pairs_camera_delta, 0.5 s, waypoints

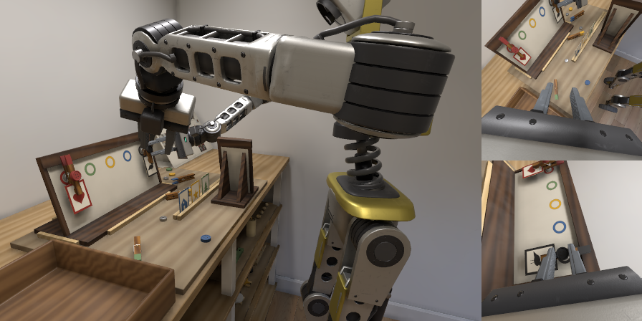R -289 -40 989, -91 30 -30, -25 -95 -17, 25. L -159 -31 568, -25 59 77, 96 24 12, 34. Base. Camera 406, 2 -96 -27

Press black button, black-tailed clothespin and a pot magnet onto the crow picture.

R: position x=+1 y=+0 z=-2 rotation rx=+0.0 ry=+0.2 rz=+0.2 grip=-1 | L: position x=+0 y=+0 z=+0 | base forward=+0 left=+0 turn_left=+0.0
